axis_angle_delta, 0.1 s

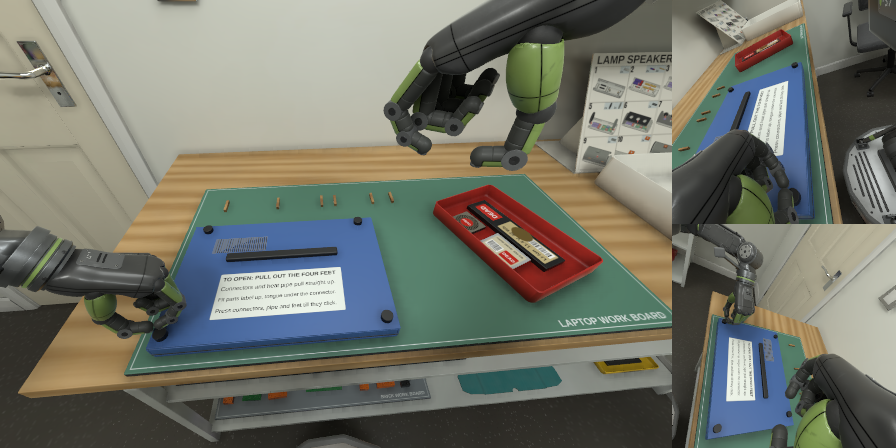R 298 -131 1081, 1 0 -100, 57 82 0, 18, tips 17 24 106, 17 70 108, 7 44 74, -10 40 66, -21 39 59. L 309 212 838, -19 -8 -98, -34 94 -1, 0, tips 17 -36 107, 19 -52 108, 6 -43 74, -10 -40 66, -21 -39 59. Base. Head -7 43. Camera 102 -10 1202, 72 -9 -68, -12 -99 0

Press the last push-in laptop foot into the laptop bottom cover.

right position: 0.0 0.0 0.0; rotation: 0.98 0.21 0.00 0.1; gripper: 1.8; thumb: 0.0 0.0 0.0; index: 0.0 0.0 0.0; middle: 0.0 0.0 0.0; ring: 0.0 0.0 0.0; little: 0.0 0.0 0.0
left position: 0.0 0.1 0.0; rotation: 0.14 -0.55 -0.82 12.2; thumb: 0.0 -0.2 -0.1; index: 0.0 0.1 -0.1; middle: 0.0 0.0 0.0; ring: 0.0 0.0 0.0; little: 0.0 0.0 0.0
base: 0.0 0.0 0.0
